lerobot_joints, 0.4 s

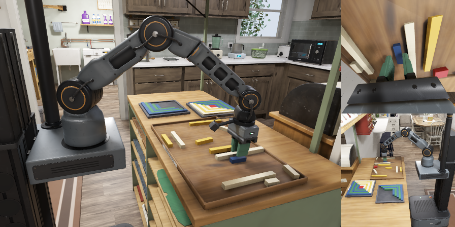R joints 23 46 83 0 51 -20, 566 -213 53, -1 0 -100, 5 100 0, 23. Torso joints 512. Base. Camera 103 -757 435, 33 88 -35, 94 -35 2
{"j1.pos": 23.4, "j2.pos": 45.7, "j3.pos": 83.0, "j4.pos": 0.0, "j5.pos": 50.8, "j6.pos": -20.5, "grip.pos": 25, "t1.pos": 511.5, "forward.pos": 0.0, "left.pos": 0.0, "turn_left.pos": 0.0}

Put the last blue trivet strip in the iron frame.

{"j1.pos": 23.4, "j2.pos": 48.0, "j3.pos": 82.8, "j4.pos": 0.1, "j5.pos": 48.6, "j6.pos": -20.4, "grip.pos": 25, "t1.pos": 511.5, "forward.pos": 0.0, "left.pos": 0.0, "turn_left.pos": 0.0}
